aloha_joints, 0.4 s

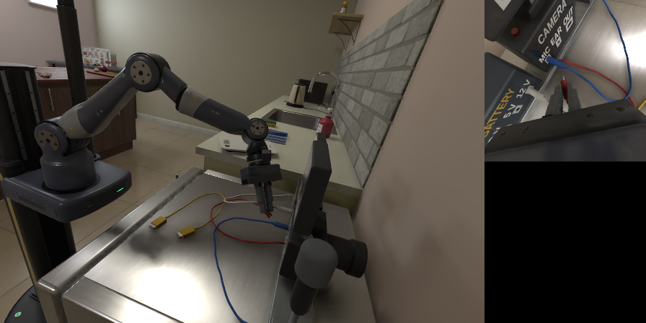R joints -15 56 50 -36 59 74, 735 65 1027, 43 -41 -80, -70 -72 0, 12. Torso joints 541. Base. Camera 795 -465 1386, -25 88 -40, 93 33 15
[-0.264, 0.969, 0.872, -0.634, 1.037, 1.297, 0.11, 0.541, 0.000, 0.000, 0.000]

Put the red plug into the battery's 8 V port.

[-0.292, 0.881, 0.950, -0.590, 0.950, 1.124, 0.00, 0.541, 0.000, 0.000, 0.000]
